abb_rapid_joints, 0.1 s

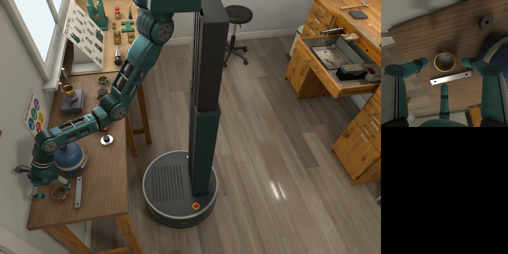R joints -34 35 64 10 -60 165, 535 323 74, 0 0 -100, -68 -73 0, 77, tips 0 -47 153, 41 24 153, -40 23 152. Torso joints 775. Base. Camera 83 871 1048, -10 -63 -77, -99 13 2
MoveAbsJ [-33.7,35.0,63.7,9.7,-59.7,164.9], vmax, fine, tool0;
g_MoveTo 77.5;
Set_thumb [0.0,-47.4,152.8];
Set_index [40.9,23.6,152.6];
Set_middle [-40.3,23.3,152.1];
Set_torso [775.4];
Set_base [0.0,0.0,0.0];

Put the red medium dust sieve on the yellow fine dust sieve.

MoveAbsJ [-33.6,35.2,62.0,9.9,-58.2,164.5], vmax, fine, tool0;
g_MoveTo 72.0;
Set_thumb [0.0,-42.4,152.8];
Set_index [36.9,20.6,152.6];
Set_middle [-36.3,21.3,153.1];
